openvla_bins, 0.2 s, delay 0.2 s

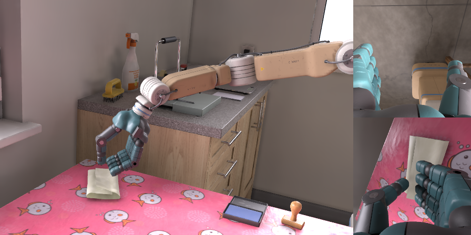R -214 137 1308, -55 83 10, 78 47 41, 14, tips 0 -21 180, 43 18 183, 14 18 183, -14 18 183, -43 18 183. L 731 490 705, -9 95 29, -93 -19 33, 156, tips 0 97 180, 43 -93 183, 14 -93 183, -14 -93 183, -43 -93 183. Camera 1363, 9 -95 -29

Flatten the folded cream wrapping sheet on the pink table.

127 135 140 125 129 144 6 128 131 128 128 126 128 128 126 128 128 126 128 128 126 128 129 128 128 128 128 128 255 128 128 128 128 128 128 128 128 128 128 128 128 128 128 128
